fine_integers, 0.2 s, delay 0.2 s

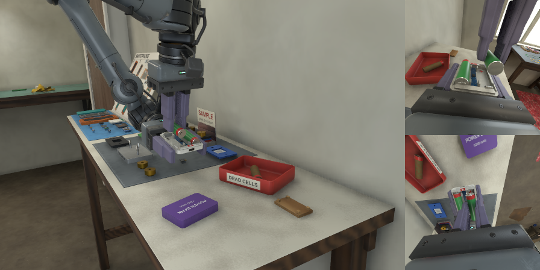R 332 35 135, -2 20 -98, -100 -10 0, 17. L 351 28 75, 9 -98 -20, -100 -9 0, 63. Base. Camera 100 -534 277, 44 86 -27, 88 -47 -5
33242,3550,13482,-22170,20153,2276,1703,35054,2770,7462,14312,-13088,11627,6313,0,0,0

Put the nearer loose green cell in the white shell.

33225,3641,12850,-22130,20198,2259,3,35069,2754,7478,14333,-13097,11623,4500,-20,-1,0
